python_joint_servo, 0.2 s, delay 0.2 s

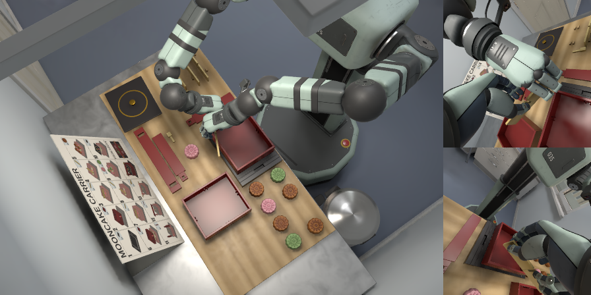R joints 115 5 10 63 -52 -80 -97, 493 -111 184, 1 0 -100, -87 50 0, 0, tips 14 36 104, 19 48 104, 4 47 102, -10 56 102. L joints 122 7 57 95 37 1 -34, 528 -55 208, 0 1 -100, -80 60 0, 20, tips 13 -24 105, 18 -56 105, 3 -56 105, -10 -56 102. Torso joints 817. Base. Camera 806 310 1351, -21 -26 -94, -72 69 -3
right.servo_j([2.008, 0.083, 0.181, 1.099, -0.908, -1.395, -1.700])
right.gripper.move(0.000)
right.move_thumb(0.014, 0.036, 0.104)
right.move_index(0.019, 0.048, 0.104)
right.move_middle(0.004, 0.047, 0.102)
right.move_ring(-0.010, 0.056, 0.102)
left.servo_j([2.126, 0.114, 0.999, 1.662, 0.641, 0.026, -0.598])
left.gripper.move(0.020)
left.move_thumb(0.013, -0.024, 0.105)
left.move_index(0.018, -0.056, 0.105)
left.move_middle(0.003, -0.056, 0.105)
left.move_ring(-0.010, -0.056, 0.102)
torso.move(0.817)
base.move(0.000, 0.000, 0.000)

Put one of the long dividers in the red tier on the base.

right.servo_j([2.007, 0.083, 0.180, 1.098, -0.908, -1.395, -1.701])
right.move_thumb(0.015, 0.053, 0.096)
right.move_index(0.018, 0.041, 0.101)
right.move_middle(0.004, 0.041, 0.099)
left.servo_j([2.096, 0.157, 0.986, 1.673, 0.577, 0.047, -0.647])
left.move_index(0.018, -0.055, 0.105)
